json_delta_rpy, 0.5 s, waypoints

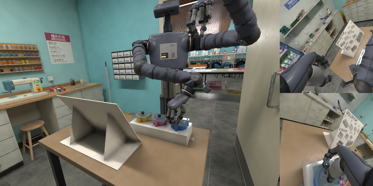R 543 29 112, 1 -1 -100, 44 -90 1, 18, tips 5 31 123, 23 60 123, 7 67 126, -10 43 56, -22 42 51. L 573 104 500, 0 0 -100, -65 76 0, 25, tips 15 -27 124, 24 -67 125, 6 -66 125, -10 -40 66, -21 -39 59. Base. Camera 1137 -21 415, -95 -20 -25, -19 98 -7

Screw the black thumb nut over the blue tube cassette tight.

{"right": {"position": {"x": -3.6, "y": -2.0, "z": -0.2}, "rotation": {"roll": 0.2, "pitch": 0.4, "yaw": -0.6}, "grip": 0.04, "thumb": {"thumb_x": 17.7, "thumb_y": 28.8, "thumb_z": -11.3}, "index": {"index_x": -1.4, "index_y": -5.4, "index_z": -1.8}, "middle": {"middle_x": -1.7, "middle_y": -20.4, "middle_z": -9.3}, "ring": {"ring_x": 0.2, "ring_y": -0.5, "ring_z": 0.1}, "little": {"little_x": 0.6, "little_y": -0.5, "little_z": 0.3}}, "left": {"position": {"x": -2.0, "y": -2.0, "z": 1.1}, "rotation": {"roll": 0.0, "pitch": -0.1, "yaw": 0.0}, "thumb": {"thumb_x": -0.1, "thumb_y": 0.4, "thumb_z": 0.5}, "index": {"index_x": 0.0, "index_y": -0.2, "index_z": 0.0}, "middle": {"middle_x": 0.0, "middle_y": -0.2, "middle_z": 0.1}, "ring": {"ring_x": 0.0, "ring_y": -0.1, "ring_z": -0.8}, "little": {"little_x": 0.0, "little_y": -0.2, "little_z": 0.0}}}
